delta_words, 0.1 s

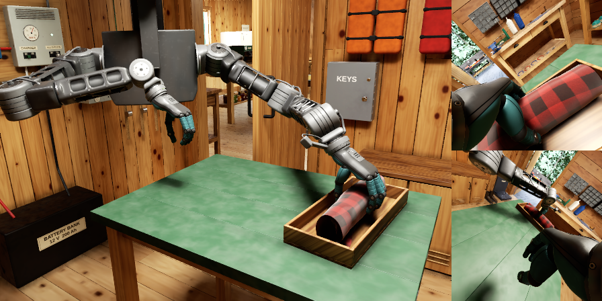R -145 283 1031, 1 100 -1, 91 -1 -41, 31, tips 15 24 124, 21 70 125, 4 70 125, -12 70 122. L 310 392 786, 3 100 -4, -75 5 66, 61, tips 16 -2 124, 21 -78 126, 4 -78 125, -12 -79 121. Base. Camera 446, -1 30 95, 100 3 0

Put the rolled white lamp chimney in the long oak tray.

R right 0t500500500i500500500m500500500r499500500 L left 6 down 9 away 4 tipaway 1 tipleft 1 close 15t501471498i500517497m500505499r500504500 B500500500
